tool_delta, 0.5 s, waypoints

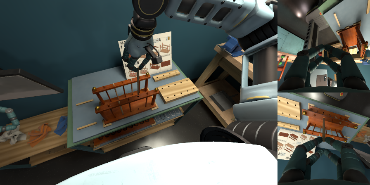R -12 269 304, -14 97 20, -81 0 -58, 4, tips 19 -10 131, 19 11 131, -19 6 130, -19 -6 130. L -448 370 105, 59 79 -14, 24 0 97, 0, tips 19 8 130, 19 -5 131, -19 -8 130, -19 6 130. Base. Head -16 57. Camera 1474, 0 84 55, 100 0 0

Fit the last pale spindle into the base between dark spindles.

R533500634499500500496t500507498i500489496m500492496r500508496 L500500500t500498499i500503499m500503499r500497498 B500500500
